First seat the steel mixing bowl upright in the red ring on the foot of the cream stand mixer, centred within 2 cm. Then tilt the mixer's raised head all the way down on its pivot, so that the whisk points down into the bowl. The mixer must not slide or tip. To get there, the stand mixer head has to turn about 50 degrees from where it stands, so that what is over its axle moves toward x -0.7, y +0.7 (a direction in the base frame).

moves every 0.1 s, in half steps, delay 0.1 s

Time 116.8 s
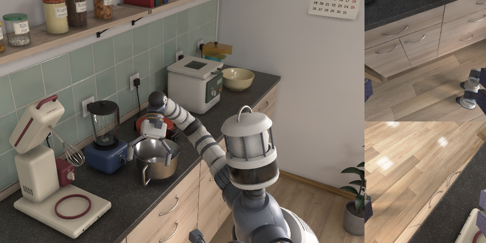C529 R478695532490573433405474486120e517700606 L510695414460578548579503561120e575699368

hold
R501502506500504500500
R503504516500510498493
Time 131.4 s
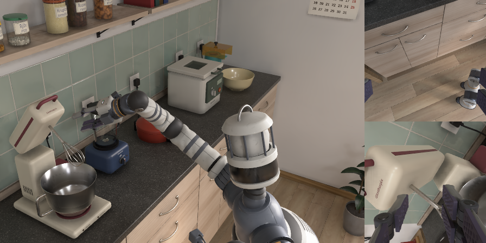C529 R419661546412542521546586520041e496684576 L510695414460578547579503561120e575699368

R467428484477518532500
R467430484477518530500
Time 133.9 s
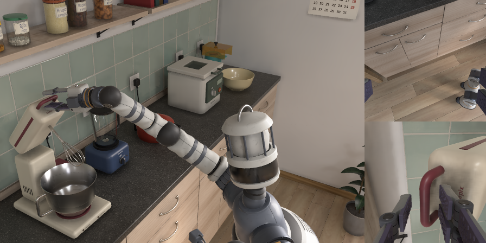C529 R396643545407520531518598490035e493677551 L510695414460578548579503561120e575699368

hold
hold
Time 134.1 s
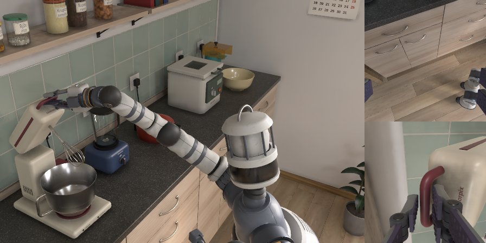C529 R396643545407521531518598489012e493677551 L510695414460578548579503561120e575699368

hold
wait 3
R511508492
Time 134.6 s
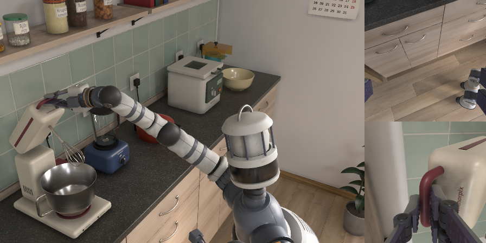C529 R396643545407521531518598489012e493677551 L510695414460578548579503561120e575699368

R526520485500500498500
R542534474
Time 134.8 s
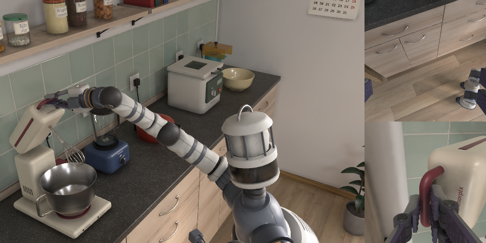C529 R397643545407520531517598489012e493677552 L510695414460578548579503561120e575699368

R553546468
R557554468499500494500e493532544
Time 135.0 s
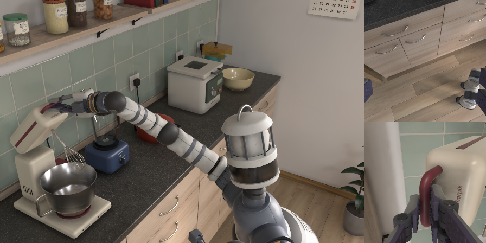C529 R403648541407520531517598490012e492681560 L510695414460578548579503561120e576699368

R555558468497498492500
R552562471
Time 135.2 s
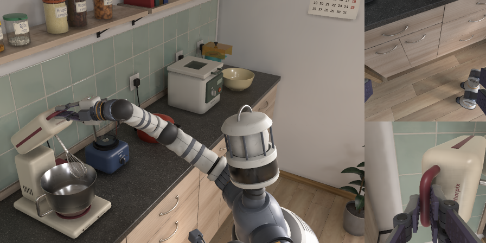C529 R407652539407520531518598489012e491682563 L510695414460578548579503561120e575699368

R548564471497500492500
R544570474
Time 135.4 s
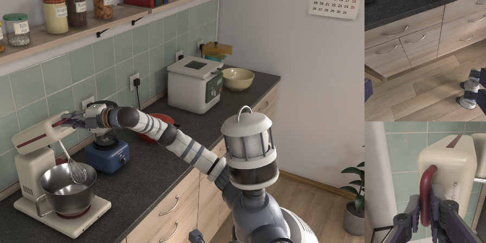C529 R413660536407522531519597489012e491687567 L510695414460578548579503561120e575700368

R543572476
R537576477497500494500
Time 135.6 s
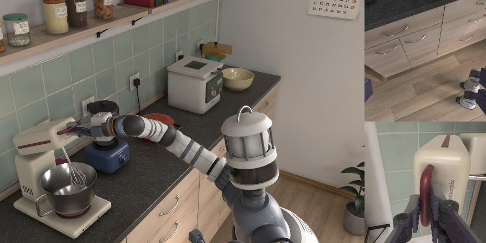C529 R416665534408523531520597489012e490688568 L510695414460578548579503561120e575700368

R533576480495500493500
R529582483
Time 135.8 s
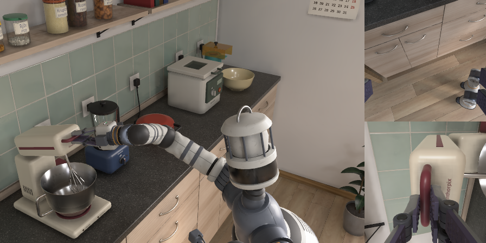C529 R421674531408524531521597488012e489692571 L510695414460578548579503561120e575700368

R526582485497500494500
R520578488
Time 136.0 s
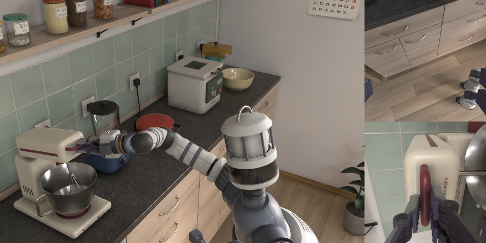C529 R423679530408525531522597488012e489694571 L510695414460578548579503561120e575700368

R515570491
R509556494495500497500
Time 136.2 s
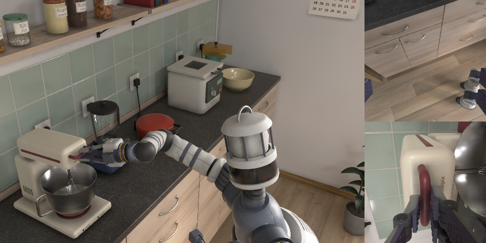C529 R425687529408526531523597488012e488697573 L510695414460578548579503561120e575700368

R506538497
R504518497
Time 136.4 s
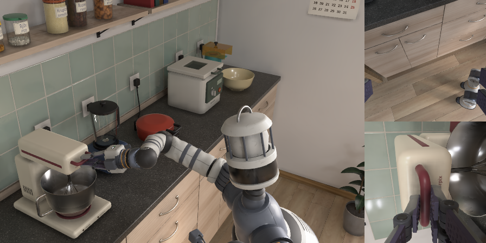C529 R425692528409527530524596487012e488699573 L510695414460578548579503561120e575700368

hold
hold
